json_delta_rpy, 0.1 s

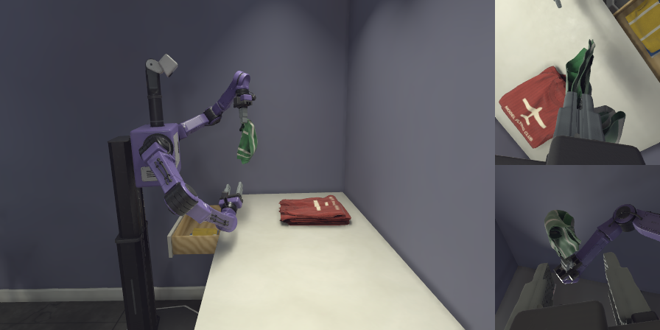R 389 -79 1040, 26 83 50, -88 41 -23, 53. L 462 94 1332, -1 -25 -97, -53 82 -20, 3. Base. Camera 282 -1547 1456, 11 97 -21, 99 -12 -3

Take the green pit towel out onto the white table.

{"right": {"position": {"x": 0.4, "y": -0.6, "z": 0.1}, "rotation": {"roll": 2.3, "pitch": 2.8, "yaw": 1.9}, "grip": 0.53}, "left": {"grip": 0.00}}
